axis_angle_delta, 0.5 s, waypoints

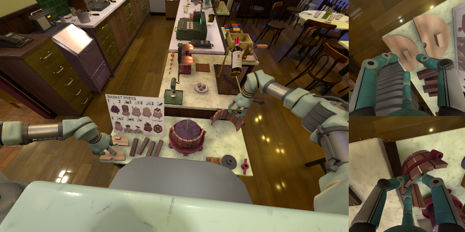R 592 -318 785, 0 -1 -100, -77 63 -1, 17, tips 0 -6 146, 16 14 148, -17 14 148. L 310 382 726, 0 -1 -100, 100 8 0, 47, tips 0 32 147, 27 -16 146, -27 -16 146. Base. Head 5 54. Camera 99 7 1388, 58 6 -81, 9 -100 0

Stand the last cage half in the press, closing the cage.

right position: -1.5 9.1 10.1; rotation: 0.11 0.18 0.98 5.2; gripper: 1.7; thumb: 0.0 2.6 -1.9; index: -0.2 -1.6 -0.6; middle: 0.4 -1.6 -0.7
left position: 0.0 0.0 0.0; gripper: 4.7; thumb: 0.0 0.0 0.0; index: 0.0 0.0 0.0; middle: 0.0 0.0 0.0
base: 0.0 0.0 0.0
